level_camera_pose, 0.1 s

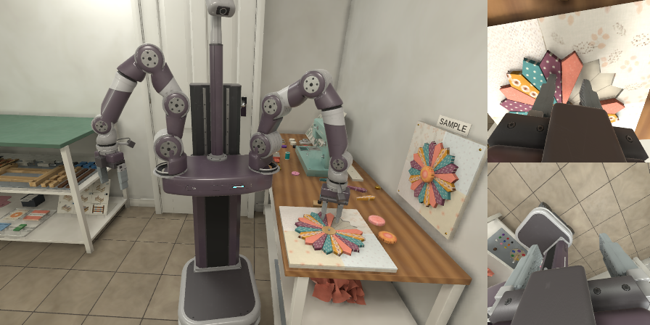R -473 448 854, 0 100 0, -90 0 43, 94. L 340 539 801, 0 100 0, 94 0 -35, 40. Base. Camera 576, 1 38 92, 100 -3 0
R382612464500600500410500543094 L585635450500600500594500465040 B500500500

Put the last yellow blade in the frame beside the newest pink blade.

R382612464500600499410500543094 L585634450
